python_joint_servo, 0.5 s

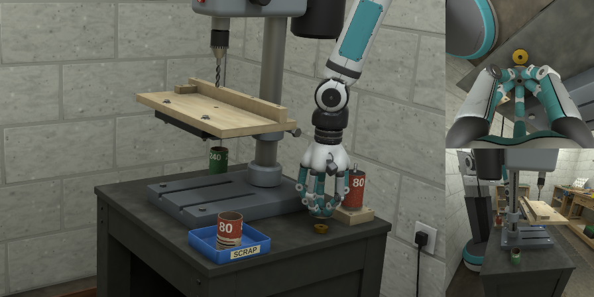R joints -26 52 110 1 17 43, 475 208 46, 0 1 -100, 95 -31 0, 20, tips 0 -18 146, 17 -6 146, 10 14 145, -11 15 146, -17 -6 146. Torso joints 779. Camera -208 1484 575, 58 -77 -28, -79 -61 5
arm.servo_j([-0.459, 0.910, 1.927, 0.020, 0.301, 0.754])
arm.gripper.move(0.020)
arm.move_thumb(0.000, -0.018, 0.146)
arm.move_index(0.017, -0.006, 0.146)
arm.move_middle(0.010, 0.014, 0.145)
arm.move_ring(-0.011, 0.015, 0.146)
arm.move_little(-0.017, -0.006, 0.146)
torso.move(0.779)

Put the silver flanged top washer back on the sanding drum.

arm.servo_j([-0.417, 0.663, 2.084, 0.074, 0.393, 0.320])
arm.gripper.move(0.005)
arm.move_thumb(0.000, -0.012, 0.143)
arm.move_index(0.007, -0.002, 0.141)
arm.move_middle(0.004, 0.006, 0.141)
arm.move_ring(-0.004, 0.006, 0.141)
arm.move_little(-0.007, -0.003, 0.140)
